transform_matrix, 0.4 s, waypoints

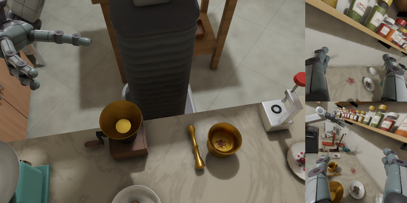R 455 -221 1346, 54 84 -7, 79 -47 39, 126, tips 0 -74 146, 12 73 147, -12 73 147. L 610 355 1380, 89 -45 -7, -39 -83 40, 126, tips 0 75 145, 12 -74 147, -12 -74 147. Camera 759 -80 1685, -48 3 -88, 15 99 -5
right matrix: -0.293 0.791 0.538 0.455 0.268 -0.472 0.840 -0.221 0.918 0.390 -0.074 1.346; gripper: 0.126; thumb: 0.000 -0.074 0.146; index: 0.012 0.073 0.147; middle: -0.012 0.073 0.147
left matrix: 0.240 -0.386 0.891 0.610 0.331 -0.830 -0.449 0.355 0.912 0.403 -0.071 1.380; gripper: 0.126; thumb: 0.000 0.075 0.145; index: 0.012 -0.074 0.147; middle: -0.012 -0.074 0.147

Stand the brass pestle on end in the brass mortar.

right matrix: -0.197 0.745 0.637 0.500 0.363 -0.548 0.754 -0.178 0.911 0.380 -0.163 1.344; gripper: 0.099; thumb: 0.000 -0.058 0.145; index: 0.012 0.055 0.146; middle: -0.012 0.055 0.146
left matrix: 0.240 -0.386 0.891 0.610 0.332 -0.830 -0.449 0.355 0.912 0.403 -0.071 1.380
